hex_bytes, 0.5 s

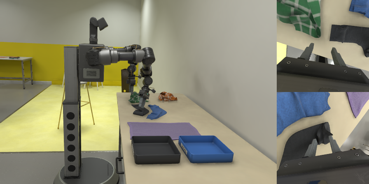R 48 502 1725, -20 90 -39, -41 -44 -80, 40. L -46 448 1987, 0 100 0, 27 0 -96, 60. Base. Camera 1385, 1 22 98, 100 -5 0

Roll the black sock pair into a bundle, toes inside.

7FA92A7F4B907FD808857800800800800800800755800800800
